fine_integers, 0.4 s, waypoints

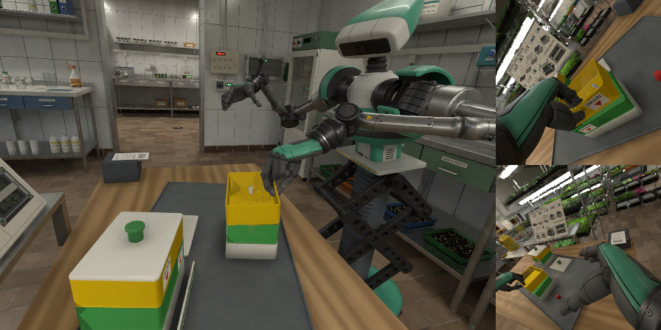R 504 -70 276, -3 88 -48, 100 6 4, 96, tips 15 -12 123, 21 106 124, 4 106 125, -13 107 122, -28 104 102. L 492 338 134, 26 16 -95, -96 11 -25, 0, tips 14 -41 123, 23 -51 125, 6 -53 125, -10 -43 56, -22 -41 51. Camera 670 856 388, -20 -92 -34, -98 19 6
50409,-7004,27615,-15058,-16329,-9360,9600,1493,-1201,12307,2112,10563,12425,394,10631,12533,-1255,10666,12163,-2812,10436,10223,49189,33832,13380,-19086,20949,-846,0,1381,-4074,12309,2283,-5120,12505,571,-5339,12452,-987,-4299,5595,-2175,-4140,5058

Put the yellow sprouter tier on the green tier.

50368,-7012,27640,-15059,-16330,-9359,9600,1492,-1200,12307,2112,10562,12425,393,10631,12533,-1256,10666,12164,-2812,10435,10223,48942,33681,12269,-18505,20224,-1223,0,2187,-7835,10056,1781,-2829,11209,435,-3347,11156,-1022,-4242,5613,-2110,-4061,5107
